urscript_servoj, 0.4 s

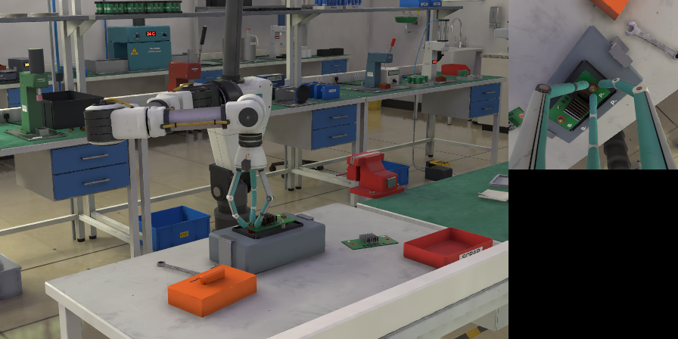R joints 102 81 -91 122 -87 94 36, 390 -321 109, 0 0 -100, -100 -9 0, 22, tips 0 -17 199, 16 9 200, -15 9 199. Torso joints 279. Base. Camera 1605 -1598 671, -67 71 -23, 73 68 -1
servoj([1.7834, 1.4053, -1.5958, 2.1234, -1.5123, 1.6352, 0.6246])
rq_move(223)
set_thumb([0.000, -0.017, 0.199])
set_index([0.016, 0.009, 0.200])
set_middle([-0.015, 0.009, 0.199])
set_torso([0.279])
set_base([0.000, 0.000, 0.0000])

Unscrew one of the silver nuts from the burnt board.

servoj([1.7764, 1.4032, -1.5926, 2.1249, -1.5175, 1.6337, 1.6875])
rq_move(224)
set_thumb([0.000, -0.017, 0.200])
set_index([0.014, 0.008, 0.199])
set_middle([-0.015, 0.008, 0.200])
set_base([0.000, 0.000, 0.0002])
